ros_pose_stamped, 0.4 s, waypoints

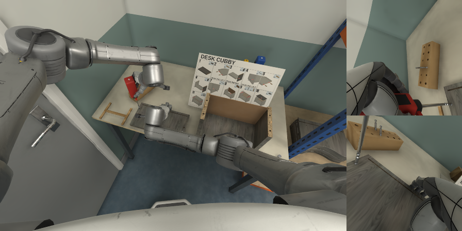R 609 17 806, -3 1 -100, 93 -36 -3, 104, tips 6 -37 116, 25 137 118, 6 136 118, -12 135 116. L 689 134 972, -6 52 -85, -99 -13 -1, 36, tips 14 -24 133, 21 -77 135, 5 -75 135, -12 -72 131. Base. Head -5 56. Camera 123 -7 1573, 56 -5 -83, -9 -100 0
right_pose: {position: {x: 0.6085, y: 0.0172, z: 0.8063}, orientation: {x: -0.824, y: -0.566, z: 0.006, w: 0.013}}
right_gripper: {position: 0.1037}
right_thumb: {thumb_x: 0.0059, thumb_y: -0.0372, thumb_z: 0.1162}
right_index: {index_x: 0.0251, index_y: 0.1374, index_z: 0.1175}
right_middle: {middle_x: 0.0062, middle_y: 0.1362, middle_z: 0.1183}
right_ring: {ring_x: -0.0117, ring_y: 0.1354, ring_z: 0.1158}
left_pose: {position: {x: 0.6889, y: 0.1338, z: 0.9720}, orientation: {x: -0.725, y: 0.633, z: 0.201, w: 0.185}}
left_gripper: {position: 0.0355}
left_thumb: {thumb_x: 0.0143, thumb_y: -0.0242, thumb_z: 0.1334}
left_index: {index_x: 0.0207, index_y: -0.0771, index_z: 0.1355}
left_middle: {middle_x: 0.0055, middle_y: -0.0749, middle_z: 0.1347}
left_ring: {ring_x: -0.0117, ring_y: -0.0723, ring_z: 0.1313}
base: {forward: 0.0000, left: 0.0000, turn_left: 0.000}
head: {pan: -0.089, tilt: 0.976}

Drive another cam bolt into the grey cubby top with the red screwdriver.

right_pose: {position: {x: 0.6097, y: 0.0172, z: 0.8034}, orientation: {x: -0.821, y: -0.570, z: 0.004, w: 0.007}}
right_thumb: {thumb_x: 0.0029, thumb_y: -0.0302, thumb_z: 0.1205}
right_index: {index_x: 0.0251, index_y: 0.1359, index_z: 0.1180}
right_middle: {middle_x: 0.0062, middle_y: 0.1347, middle_z: 0.1189}
right_ring: {ring_x: -0.0110, ring_y: 0.1336, ring_z: 0.1167}
left_pose: {position: {x: 0.6890, y: 0.1367, z: 0.9750}, orientation: {x: -0.718, y: 0.641, z: 0.199, w: 0.186}}
left_gripper: {position: 0.0203}
left_thumb: {thumb_x: 0.0213, thumb_y: -0.0757, thumb_z: 0.1094}
left_index: {index_x: 0.0217, index_y: -0.0436, index_z: 0.1230}
left_middle: {middle_x: 0.0063, middle_y: -0.0609, middle_z: 0.1297}
left_ring: {ring_x: -0.0116, ring_y: -0.0633, ring_z: 0.1283}
